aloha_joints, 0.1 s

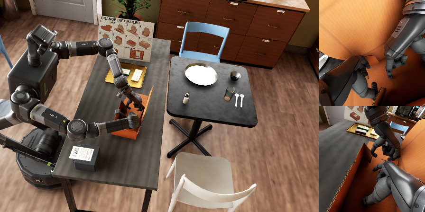R joints 91 18 -84 49 122 -75 -45, 585 -51 16, -35 8 -93, 24 97 -1, 63, tips 11 -6 123, 15 100 125, 6 43 74, -10 40 66, -21 39 60. L joints 101 26 -98 89 58 -59 73, 621 48 33, 0 -14 -99, -100 5 0, 29, tips 16 -16 107, 16 -77 107, 6 -44 74, -10 -40 66, -21 -39 59. Torso joints 174. Base. Camera 738 -1106 1385, 2 67 -74, 99 11 13
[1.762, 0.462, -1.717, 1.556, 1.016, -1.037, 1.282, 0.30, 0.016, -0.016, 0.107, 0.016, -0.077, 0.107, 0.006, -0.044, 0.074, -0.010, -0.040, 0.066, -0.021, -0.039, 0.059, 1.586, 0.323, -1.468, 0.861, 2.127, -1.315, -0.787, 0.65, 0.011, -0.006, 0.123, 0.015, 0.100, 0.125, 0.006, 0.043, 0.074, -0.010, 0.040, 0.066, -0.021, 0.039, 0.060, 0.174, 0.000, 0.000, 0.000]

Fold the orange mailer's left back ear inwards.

[1.773, 0.556, -1.717, 1.618, 1.031, -1.024, 1.226, 0.31, 0.016, -0.016, 0.107, 0.016, -0.078, 0.108, 0.006, -0.044, 0.074, -0.010, -0.040, 0.065, -0.021, -0.039, 0.059, 1.560, 0.326, -1.469, 0.855, 2.126, -1.308, -0.814, 0.50, 0.007, 0.002, 0.124, 0.015, 0.095, 0.126, 0.006, 0.043, 0.074, -0.010, 0.040, 0.066, -0.022, 0.039, 0.059, 0.173, 0.000, 0.000, 0.000]
